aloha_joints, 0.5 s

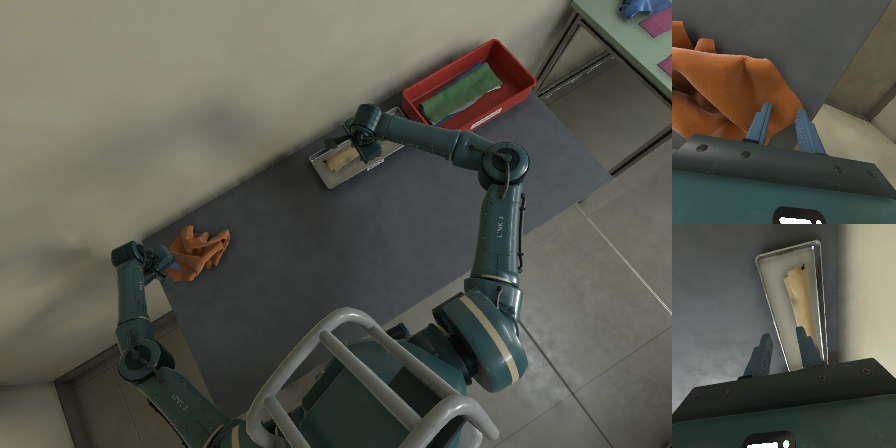R joints 94 46 -101 81 -93 72 -54, 580 -284 158, 21 0 -98, 98 0 21, 34. L joints 78 29 -103 34 -80 71 -164, 607 356 20, 0 0 -100, -19 98 0, 34. Torso joints 464. Base. Camera 124 -43 1133, 30 -8 -95, -50 -86 -9
[1.357, 0.504, -1.800, 0.599, -1.396, 1.233, -2.864, 0.31, 1.640, 0.798, -1.767, 1.411, -1.620, 1.260, -0.945, 0.31, 0.464, 0.000, 0.000, 0.000]

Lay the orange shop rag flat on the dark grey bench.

[1.330, 0.475, -1.794, 0.543, -1.391, 1.219, -2.889, 0.31, 1.639, 0.795, -1.767, 1.406, -1.619, 1.261, -0.947, 0.31, 0.464, 0.000, 0.000, 0.000]
